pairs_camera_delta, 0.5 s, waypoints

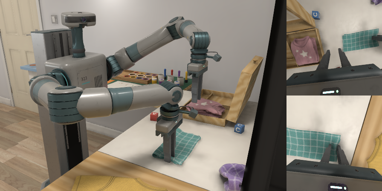R 100 230 950, 4 93 37, -52 34 -79, 25. L 240 13 1135, 1 94 33, -52 29 -80, 36. Base. Camera 549, -1 -94 -33

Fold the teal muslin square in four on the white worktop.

R: position x=+3 y=+0 z=+6 rotation rx=+0.1 ry=+0.1 rz=+0.0 grip=-10 | L: position x=+0 y=+0 z=+0 | base forward=+0 left=+0 turn_left=+0.0
